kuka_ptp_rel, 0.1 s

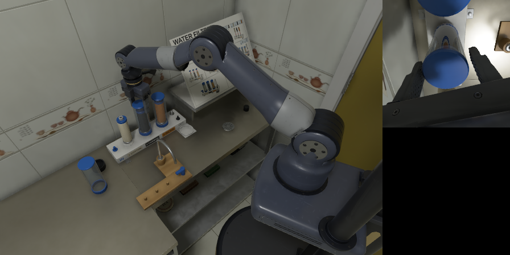R joints 3 66 37 0 76 -86, 702 -33 969, 0 0 -100, -99 12 0, 67. Torso joints 571. Base. Camera 141 544 1614, 35 -62 -71, -89 -46 -3

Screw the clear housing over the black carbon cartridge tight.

PTP_REL {A1 0.00, A2 0.25, A3 -0.54, A4 -0.03, A5 0.46, A6 4.82}
GRIP(51.5)
